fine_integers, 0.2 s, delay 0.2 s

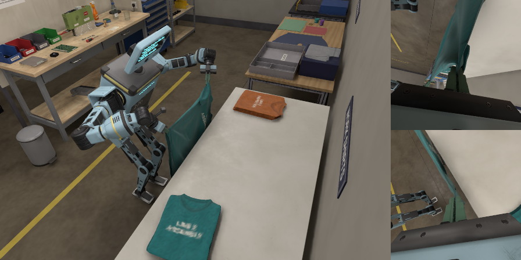R 462 -268 1074, 20 56 -81, 95 -32 1, 2. L 464 282 1079, 22 -66 -72, 95 30 0, 2. Base. Camera 1131 -1196 2013, -36 68 -64, 90 44 -3
46244,-26835,107407,-21807,-15784,-7221,231,46376,28178,107855,14473,19792,-5849,243,0,0,0

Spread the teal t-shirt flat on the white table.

46227,-26864,107450,-21818,-15764,-7232,14,46342,28227,107901,14480,19787,-5833,0,924,0,0
